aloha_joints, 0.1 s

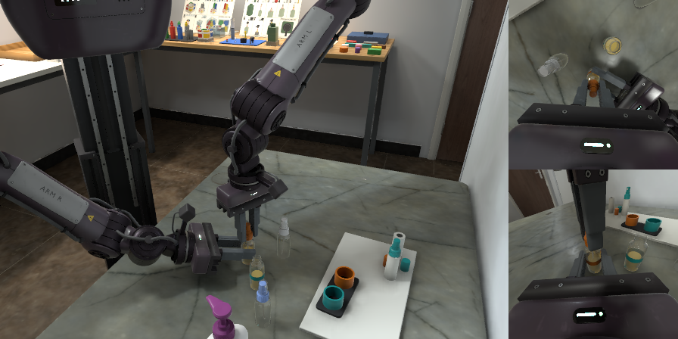R joints 33 8 -119 57 32 17 -128, 322 181 35, 22 94 -26, 97 -23 0, 27. L joints 75 42 -124 109 -50 -24 -21, 323 183 77, -1 0 -100, 13 -99 0, 20. Torso joints 864. Base. Camera 898 -110 573, -77 42 -47, 48 88 -1
[1.302, 0.734, -2.166, 1.894, -0.875, -0.415, -0.366, 0.18, 0.578, 0.140, -2.073, 0.993, 0.561, 0.290, -2.234, 0.24, 0.864, 0.000, 0.000, 0.000]

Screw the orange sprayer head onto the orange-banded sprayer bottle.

[1.321, 0.730, -2.189, 1.900, -0.856, -0.414, -0.794, 0.09, 0.577, 0.140, -2.074, 0.991, 0.562, 0.294, -2.236, 0.15, 0.864, 0.000, 0.000, 0.000]
